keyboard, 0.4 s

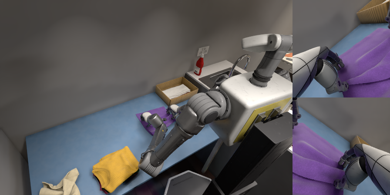R 257 1047 991, -8 98 16, -42 -18 89, 44, tips 14 21 134, 25 81 136, 7 81 135, -12 81 131. L 61 1047 905, -8 98 16, 42 18 -89, 44, tips 14 -21 134, 25 -81 135, 7 -80 135, -11 -81 132. Base. Camera 1081, 4 66 75, 100 -5 0

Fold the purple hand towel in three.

R> a11 r3 w23 x1 L> a11 r2 w23 middle 0 -1 0
